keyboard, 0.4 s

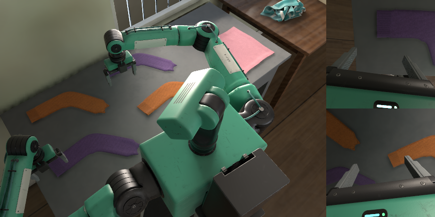R -197 897 783, 0 100 0, 86 0 52, 110. L -446 967 386, 6 100 4, 81 -7 58, 110. Base. Camera 1842, -1 83 56, 100 2 0

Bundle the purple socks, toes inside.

L> a2 f8 w14 i1 q1 l2
